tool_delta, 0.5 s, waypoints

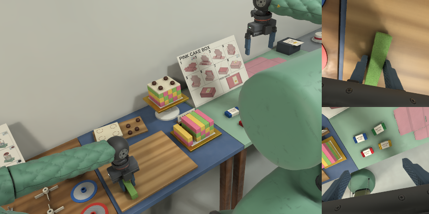R 374 499 1074, -1 100 0, 93 0 36, 110. L -237 832 659, -1 100 0, 86 0 51, 34. Camera 1642, -7 58 81, 99 12 0

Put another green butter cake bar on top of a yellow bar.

R501500500499499500500 L500500500500500500489
